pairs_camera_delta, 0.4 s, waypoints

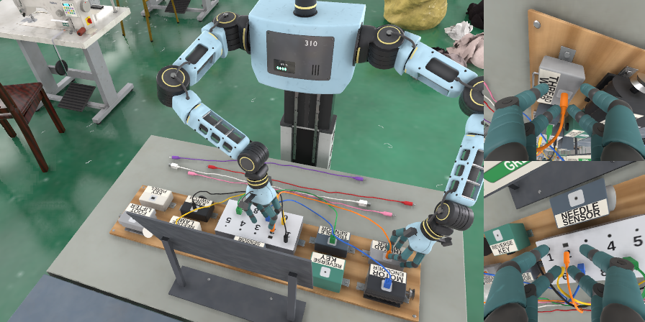R 71 173 1148, 18 83 53, -78 -20 59, 43, tips 18 -30 131, 19 29 131, -19 12 131, -19 -12 131. L 453 269 1121, -36 60 71, -7 74 -66, 44, tips 19 30 131, 19 -30 131, -19 -13 130, -19 12 131. Base. Camera 1085, -7 -71 -70

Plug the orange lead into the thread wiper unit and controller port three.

R: position x=+11 y=+5 z=+3 rotation rx=-2.4 ry=-9.4 rz=-3.4 grip=-1 index index_x=+0 index_y=+0 index_z=+0 middle middle_x=+0 middle_y=+0 middle_z=+0 ring ring_x=+0 ring_y=+0 ring_z=+0 | L: position x=+0 y=+0 z=+0 grip=-1 index index_x=+0 index_y=+0 index_z=+0 middle middle_x=+0 middle_y=+2 middle_z=+2 ring ring_x=+0 ring_y=+0 ring_z=-1 | base forward=+0 left=+0 turn_left=+0.0
